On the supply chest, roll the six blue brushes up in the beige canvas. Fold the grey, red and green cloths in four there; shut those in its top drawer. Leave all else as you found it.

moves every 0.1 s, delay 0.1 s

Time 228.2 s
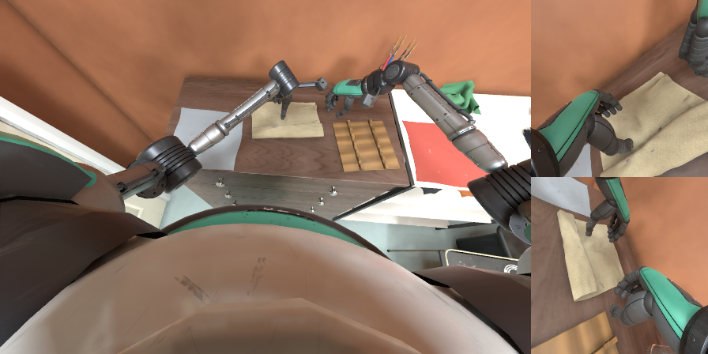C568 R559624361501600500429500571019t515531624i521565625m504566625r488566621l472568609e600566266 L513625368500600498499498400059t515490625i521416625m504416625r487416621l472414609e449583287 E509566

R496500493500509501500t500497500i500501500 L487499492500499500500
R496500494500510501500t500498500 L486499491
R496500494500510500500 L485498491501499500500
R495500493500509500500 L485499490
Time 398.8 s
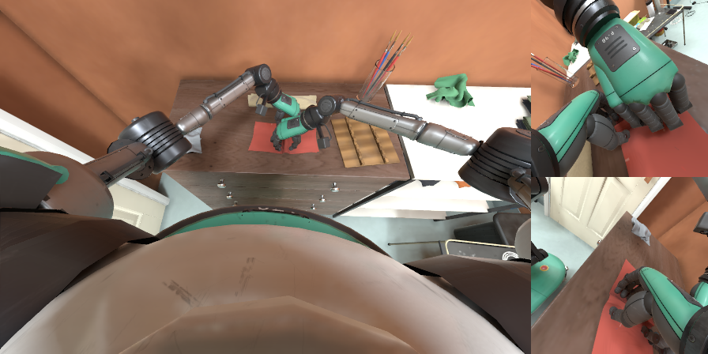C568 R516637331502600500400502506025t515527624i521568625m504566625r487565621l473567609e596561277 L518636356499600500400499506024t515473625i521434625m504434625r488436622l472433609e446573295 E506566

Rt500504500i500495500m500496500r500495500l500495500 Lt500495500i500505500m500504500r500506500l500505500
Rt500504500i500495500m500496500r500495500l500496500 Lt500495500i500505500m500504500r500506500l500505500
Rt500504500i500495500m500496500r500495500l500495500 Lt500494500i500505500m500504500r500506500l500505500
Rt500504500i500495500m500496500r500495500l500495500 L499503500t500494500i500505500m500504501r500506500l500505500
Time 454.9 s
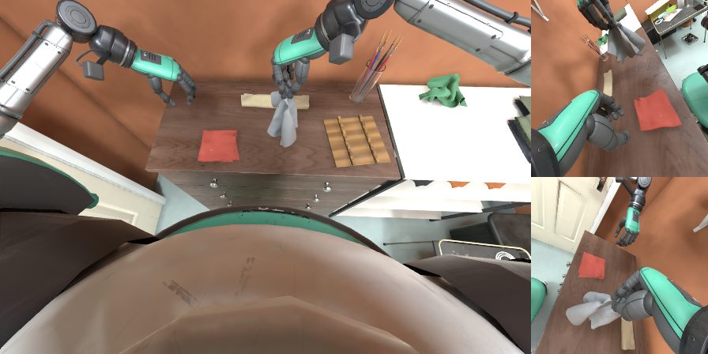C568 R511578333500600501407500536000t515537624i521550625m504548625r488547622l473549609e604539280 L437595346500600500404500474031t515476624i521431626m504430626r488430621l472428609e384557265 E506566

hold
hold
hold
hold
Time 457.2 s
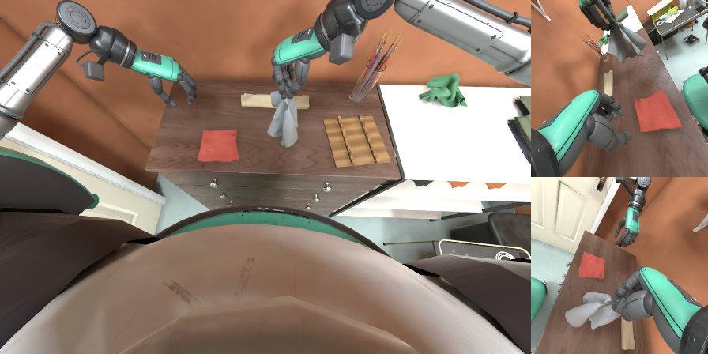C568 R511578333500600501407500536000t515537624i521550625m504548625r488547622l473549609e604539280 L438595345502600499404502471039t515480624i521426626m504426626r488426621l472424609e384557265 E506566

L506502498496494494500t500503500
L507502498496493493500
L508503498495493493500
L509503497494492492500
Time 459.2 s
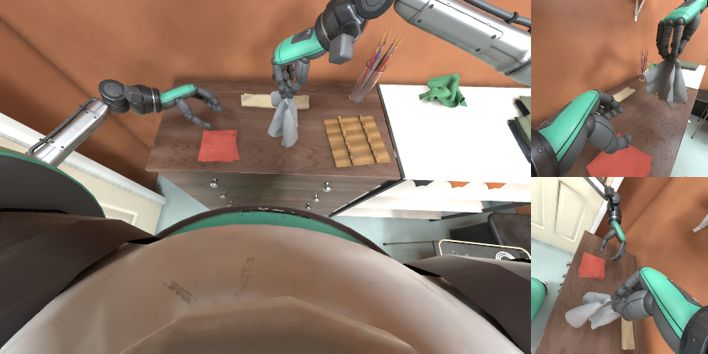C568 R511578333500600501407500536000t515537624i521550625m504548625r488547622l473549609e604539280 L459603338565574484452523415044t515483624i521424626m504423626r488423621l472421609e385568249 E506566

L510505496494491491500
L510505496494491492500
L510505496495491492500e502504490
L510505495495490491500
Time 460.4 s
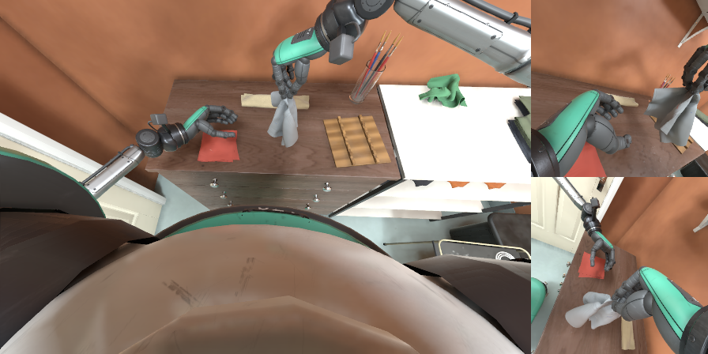C568 R511578333500600501407500536000t515537624i521550625m504548625r488547622l473549609e604539280 L473608334592540502499509400044t515483624i521424626m504423626r488423621l472421609e391576235 E506566

L507503497496494494500
L506503497497495495500
L505502498497495496500
L505502498497496496500
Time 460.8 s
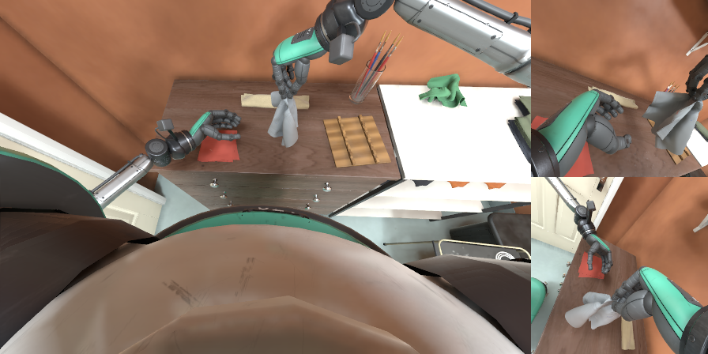C568 R511578333500600501407500536000t515537624i521550625m504548625r488547622l473549609e604539280 L476609333594532509509502400044t515483624i521424626m504423626r488423621l472421609e392577232 E506566

L504502498498497497500
hold
hold
hold
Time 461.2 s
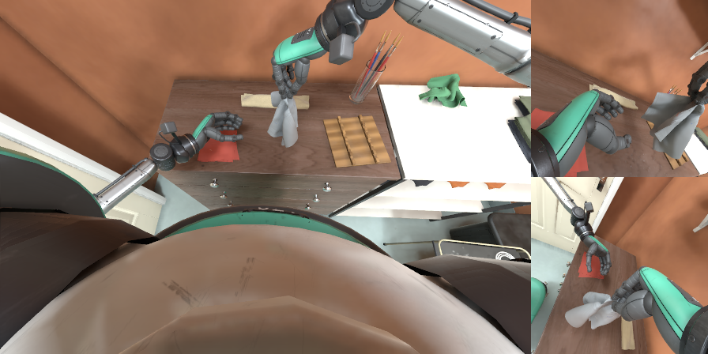C568 R511578333500600501407500536000t515537624i521550625m504548625r488547622l473549609e604539280 L477610332595530511512500401044t515483624i521424626m504423626r488423621l472421609e393578232 E506566

R500500500500498500500
R501499499500496500500
R501499499500495500500
R501499499500495500500
R501499499500494500500
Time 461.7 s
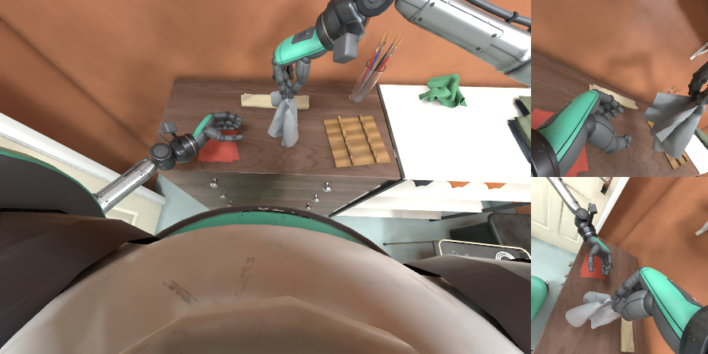C568 R511578332500600501405500531000t515537624i521550625m504548625r488547622l473549609e604540280 L477610332595530511512500401044t515483624i521424626m504423626r488423621l472421609e393578232 E506566

R502499499500492500500
R502499498500491500500
R502499498500491500500
R502499498500491500500
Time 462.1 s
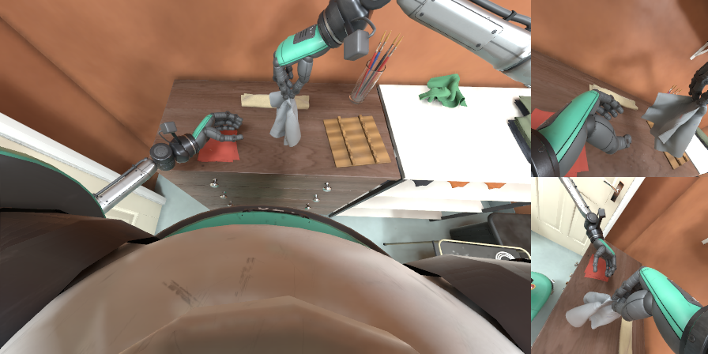C568 R512578332500600501402500521000t515537624i521550625m504548625r488547622l473549609e603540280 L477610332595530511512500401044t515483624i521424626m504423626r488423621l472421609e393578232 E506566

R501500498500491500500
R501499498500492500500
R502499499499492500500
R502499499499491500500
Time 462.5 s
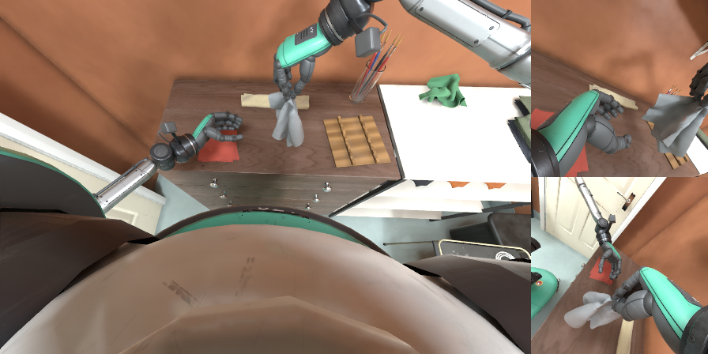C568 R513577331500600501400500506000t515537624i521550625m504548625r488547622l473549609e602541281 L477610332595530511512500401044t515483624i521424626m504423626r488423621l472421609e393578232 E506566

R502499498500491499500
R501499498500491499500
R501499498500491500500
R502499499500491500500
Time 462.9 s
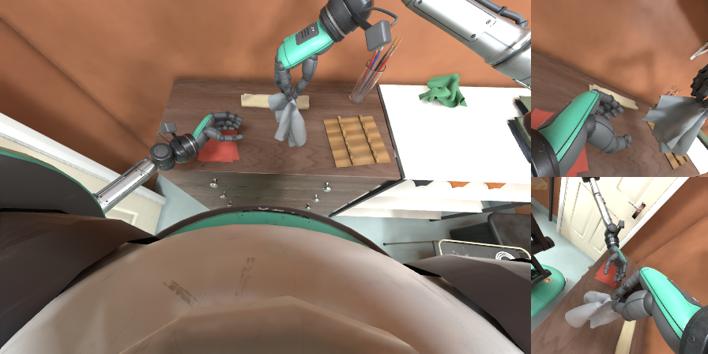C568 R513577330500600500400500494000t515537624i521550625m504548625r488547622l473549609e601541282 L477610332595530511512500401044t515483624i521424626m504423626r488423621l472421609e393578232 E506566

R502499499500491500500
R502499498500492500500
R501499498500492500500
R501499498500491500500
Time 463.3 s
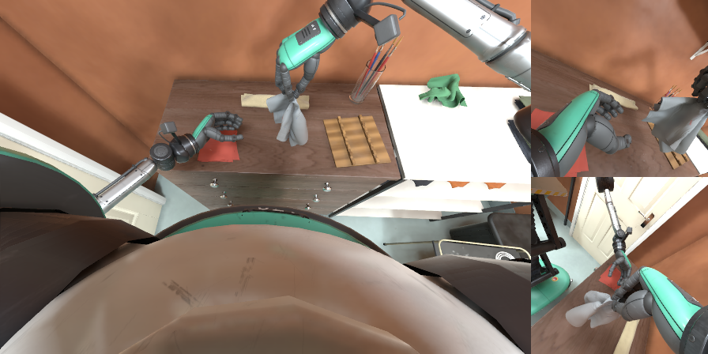C568 R514577330500600500402500481000t515537624i521550625m504548625r488547622l473549609e599542283 L477610332595530511512500401044t515483624i521424626m504423626r488423621l472421609e393578232 E506566

R502499498500491500500e496496504
R502499498500491499500
R502499499500491499500
R502500499500491500500
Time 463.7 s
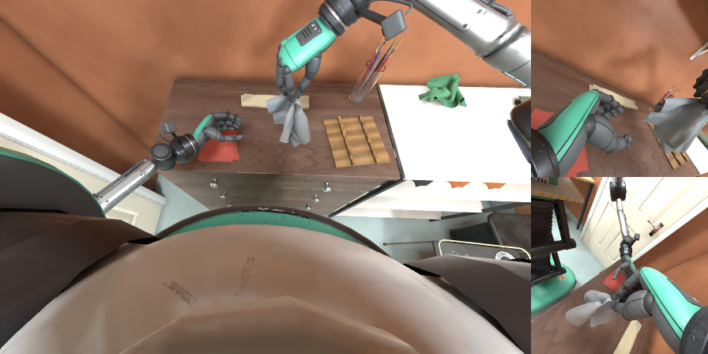C568 R515577329500600500405500468000t515537624i521550625m504548625r488547622l473549609e598541285 L477610333595530511512500401044t515483624i521424626m504423626r488423621l472421609e393578232 E506566

R502499498500491500500m500497499
R501499498499492500500
R501499498500492500500
R502499499500491500500
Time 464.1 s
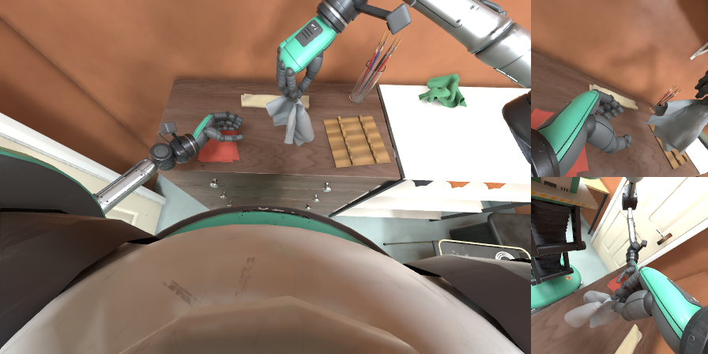C568 R516576328500600500411500455000t515537624i521550625m504548625r488547622l473549609e595541287 L477610333595530511512500401044t515483624i521424626m504423626r488423621l472421609e393578232 E506566

R502499499500492500500t501511497
R501499498500493500500
R501499498500494499500
R501499499500494499500i499492497
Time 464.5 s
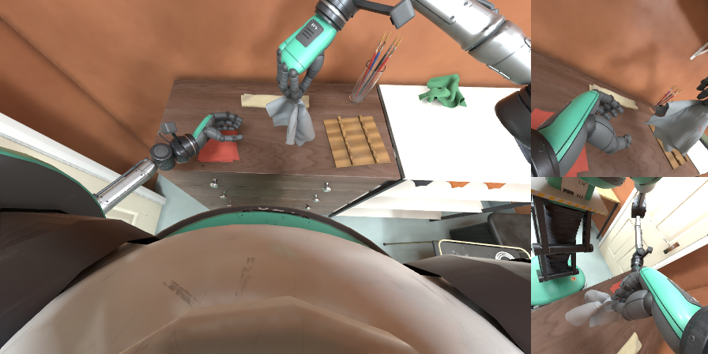C568 R516576328500600500417500445000t514538625i521550626m503548625r488547622l473549609e594541288 L477610333595530511512500401044t515483624i521424626m504423626r488423621l472421609e393578232 E506566

R501500499500495500500
R501500499500496500500
R501499499500497500500t502511496
R500499500
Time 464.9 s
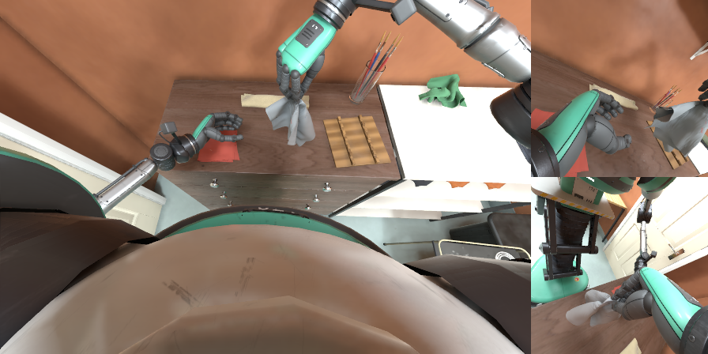C568 R517576327500600500421500439000t514538625i521550626m503548625r488547622l473549609e592541289 L477610333595530511512500401044t515483624i521424626m504423626r488423621l472421609e393578232 E506566

hold
hold
hold
hold
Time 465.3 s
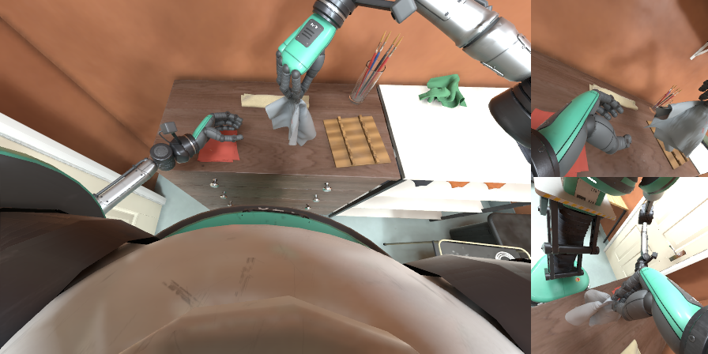C568 R517576327500600500422500437000t514537624i521550625m503548625r488547622l473549609e592541289 L477610333595530511512500401044t515483624i521424626m504423626r488423621l472421609e393578232 E506566

hold
hold
hold
hold
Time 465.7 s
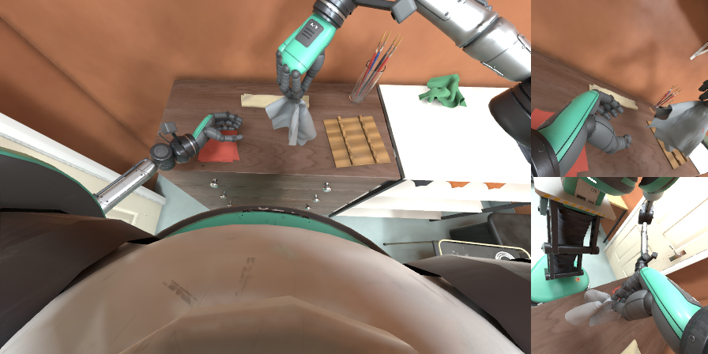C568 R517576327500600500422500438000t514537624i521550625m503548625r488547622l473549609e592541289 L477610333595530511512500401044t515483624i521424626m504423626r488423621l472421609e393578232 E506566

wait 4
L506500502500502499500
L512501505500504498500
L517502508500506497500
L520503509500507497500
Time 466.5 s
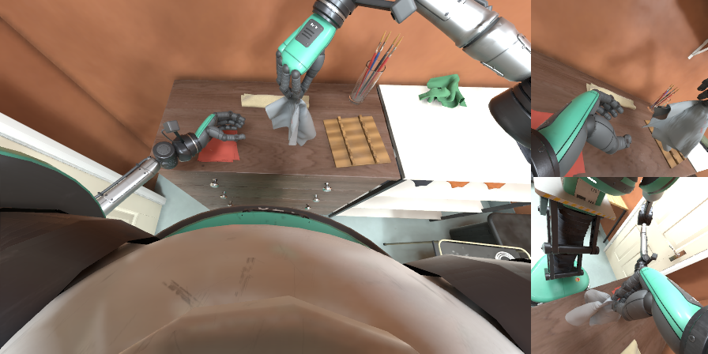C568 R517576328500600500422500438000t514537624i521550625m503548625r488547622l473549609e592541289 L480610334596528508509500400044t515483624i521424626m504423626r488423621l472421609e395580233 E506566

L521502508500507497500
L521502506500507497500
L521502504500507497500e512509515
L521502502500506498500
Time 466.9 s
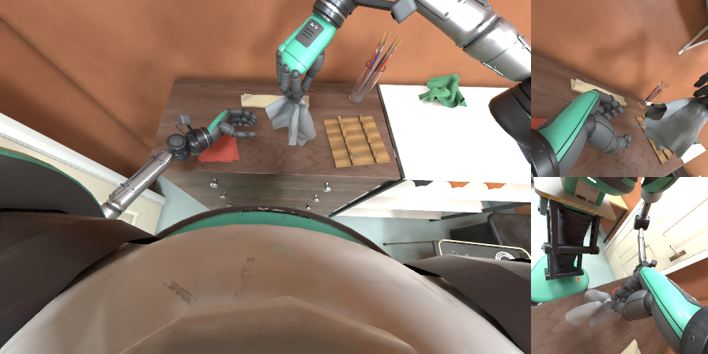C568 R517576327500600500422500438000t514537624i521550625m503548625r488547622l473549609e592541289 L489611337597523498498500400044t515483624i521424626m504423626r488423621l472421609e403587239 E506566

L521501501
L522500500
L522501498
L520501498
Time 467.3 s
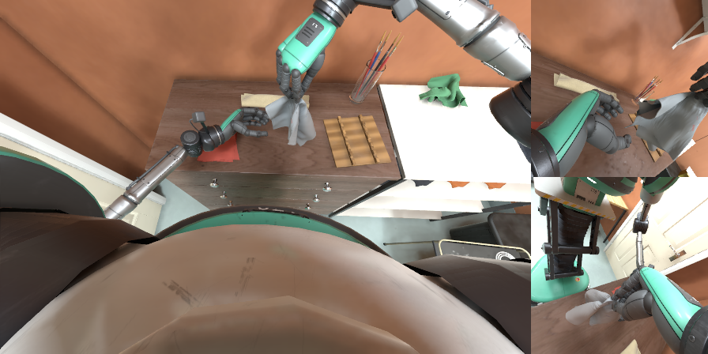C568 R517576327500600500422500438000t514537624i521550625m503548625r488547622l473549609e592541289 L499611337597522492492500400044t515483624i521424626m504423626r488423621l472421609e407589245 E506566

L516500499
L512500499
L506500499
hold
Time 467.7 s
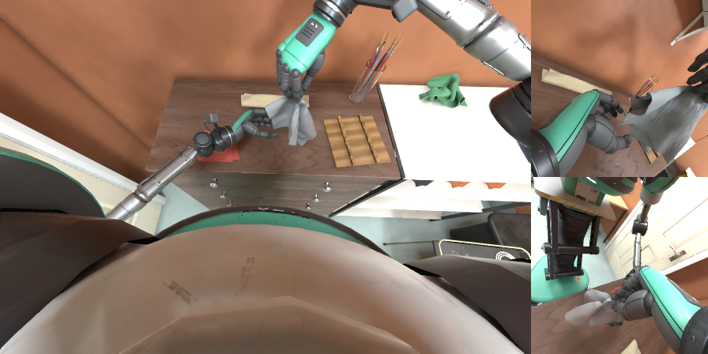C568 R517576327500600500422500438000t514537624i521550625m503548625r488547622l473549609e592541289 L506612336597522493493500400044t515483624i521424626m504423626r488423621l472421609e410590247 E506566

hold
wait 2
L501500500t500496500i500504500m500504500r500503500l500504500
L502499500t500494500i500506500m500506500r500505500l500506500
L502499499i500507500m500506500l500506500
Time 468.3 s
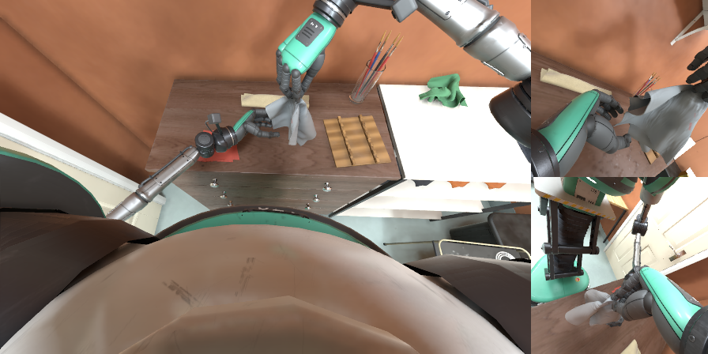C568 R517576327500600500422500438000t514537624i521550625m503548625r488547622l473549609e592541289 L506612336597522493493500400040t515481624i521426626m504425626r488425621l472423609e410590247 E506566

L501499499500501500500t500496500i500507500m500506500r500505500l500506500
Lt500496500i500507500m500506500r500505500l500505500
L500499500t500496500i500507500m500506500r500505500l500505500
Lt500496500i500507500m500506500r500505500l500505500
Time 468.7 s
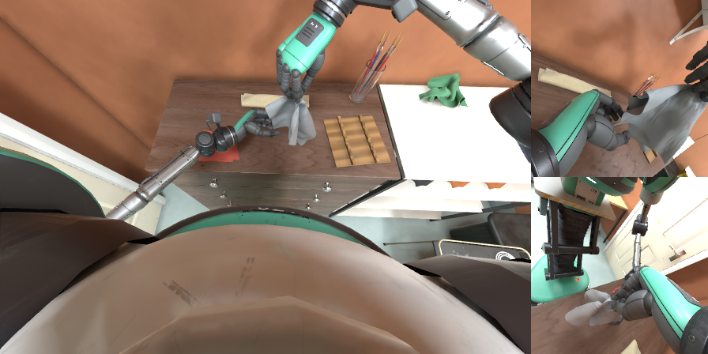C568 R517576327500600500422500438000t514537624i521550625m503548625r488547622l473549609e592541289 L507611336597522492492500400024t515474624i521436626m504434626r488432621l472432609e410590248 E506566

Lt500496500i500507499m500506499r500505500l500505500
Lt500496500i500507499m500506499r500505500l500505500
Lt500495500i500506500m500506500r500505500l500505500
Lt500495500i500504500r500505500l500505500
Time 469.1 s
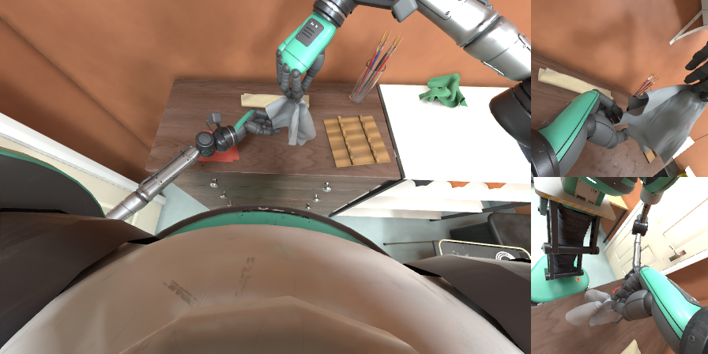C568 R517576327500600500422500438000t514537624i521550625m503548625r488547622l473549609e592541289 L507611336597522492492500400013t515470624i521444625m504441625r488438621l472437609e410590248 E506566

Lt500495500i500505500m500505500r500505500l500505500
Lt500495500i500504500m500506500r500505500l500505500
Lt500495500r500505500l500505500
Lt500495500i500505499m500505500r500505500l501505500
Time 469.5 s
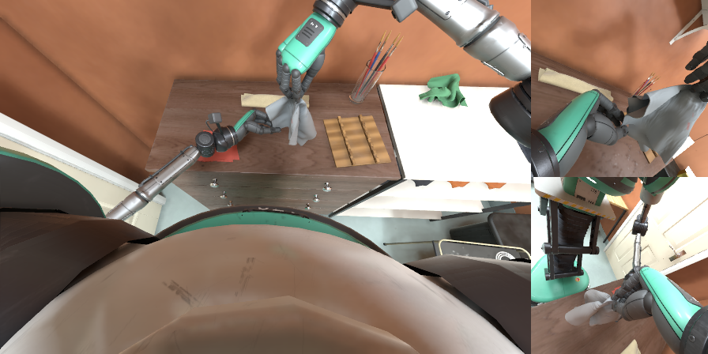C568 R517576327500600500422500438000t514537624i521550625m503548625r488547622l473549609e592541289 L507611336597522492492500400001t515464625i521448626m504448626r488444622l472444609e410590248 E506566

Lt500494500m500505500r500505500l501505500
Lt500493499r500505500l500505500
Lt500494499m500503499r500505500
Lt501489497i499507498m500504498l500502500
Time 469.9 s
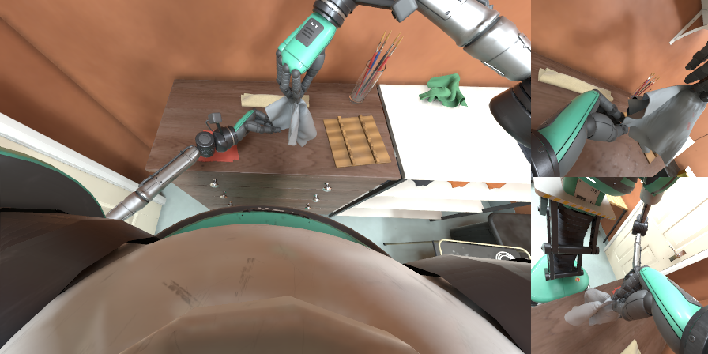C568 R517576327500600500422500438000t514537624i521550625m503548625r488547622l473549609e592541289 L507611336597522492492500400000t515464626i522450626m504451627r488451622l472450609e410590248 E506566

Lt501484495i499509497m501505497
hold
hold
hold
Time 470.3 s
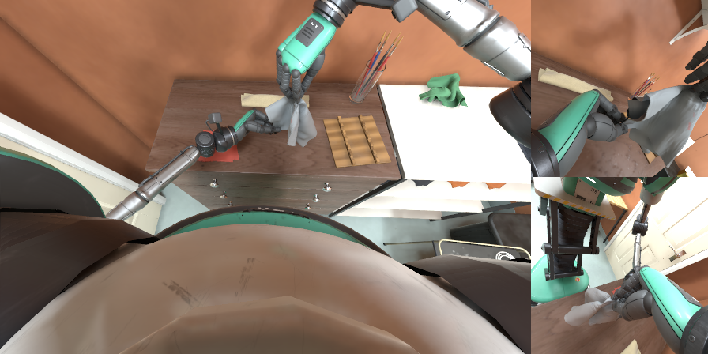C568 R517576327500600500422500438000t514537624i521550625m503548625r488547622l473549609e592541289 L507611336597522492492500400000t515463626i522451625m504452626r488453622l472451609e410590248 E506566

hold
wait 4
R501501500500502500500 L496498500500500503500
R503503500500504500500 L492495501501500505500
R504504500500507500500 L488492501501500508500
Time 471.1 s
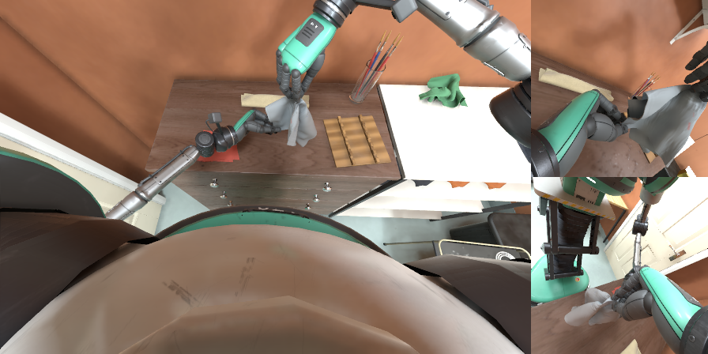C568 R517576327500600500421500438000t514537624i521550625m503548625r488547622l473549609e592541289 L506611336597523492492500400000t515463626i522451625m504452626r488453622l472451609e408589249 E506566

R504504499500509500500 L486490501501500509500
R504505499500509500500e510499493 L485488501501500510500
R505506500500510500500 L486486501501500511500e481480508
R504505500500510500500 L487485501501500511500e488488502
